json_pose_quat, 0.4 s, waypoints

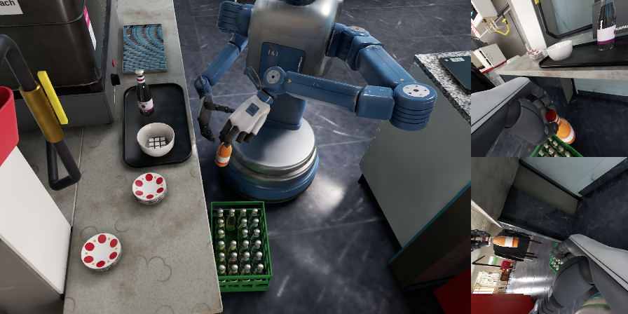R 260 -223 540, 38 92 7, 86 -32 -41, 136, tips 21 -16 175, 30 148 177, 6 149 178, -18 150 173, -40 147 146. L 539 -95 774, 6 -31 -95, -96 22 -14, 21, tips 21 -46 176, 34 -89 178, 8 -88 178, -15 -61 80, -31 -59 73. Camera 1381 156 1726, -61 -16 -77, -32 95 5
{"right": {"position": [0.260, -0.223, 0.540], "rotation": [0.525, -0.633, -0.255, -0.508], "gripper": 0.136, "thumb": [0.021, -0.016, 0.175], "index": [0.030, 0.148, 0.177], "middle": [0.006, 0.149, 0.178], "ring": [-0.018, 0.150, 0.173], "little": [-0.040, 0.147, 0.146]}, "left": {"position": [0.539, -0.095, 0.774], "rotation": [0.072, 0.606, -0.779, 0.143], "gripper": 0.021, "thumb": [0.021, -0.046, 0.176], "index": [0.034, -0.089, 0.178], "middle": [0.008, -0.088, 0.178], "ring": [-0.015, -0.061, 0.080], "little": [-0.031, -0.059, 0.073]}}

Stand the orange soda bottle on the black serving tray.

{"right": {"position": [0.260, -0.224, 0.540], "rotation": [0.524, -0.634, -0.256, -0.508], "thumb": [0.021, -0.015, 0.175]}, "left": {"position": [0.536, -0.115, 0.882], "rotation": [0.065, 0.604, -0.786, 0.114], "gripper": 0.007, "thumb": [0.026, -0.083, 0.162], "index": [0.030, -0.069, 0.171], "middle": [0.007, -0.069, 0.169], "ring": [-0.015, -0.061, 0.079], "little": [-0.030, -0.058, 0.073]}}
